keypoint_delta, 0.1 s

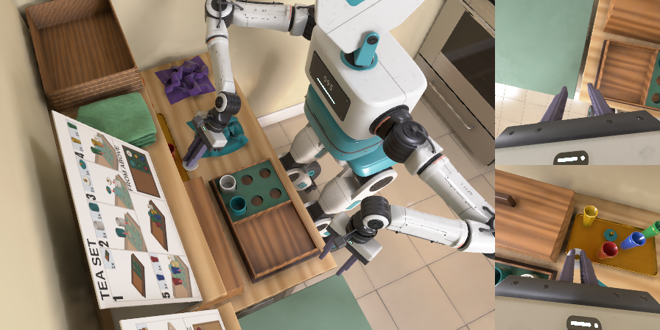R -164 1127 651, -50 82 -28, -49 0 87, 13. L 261 1071 301, -19 97 -18, -69 0 72, 50. Base. Camera 1230, 2 87 49, 100 -3 0

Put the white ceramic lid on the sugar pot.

R535490495500502502504502494 L500500500 B500500500
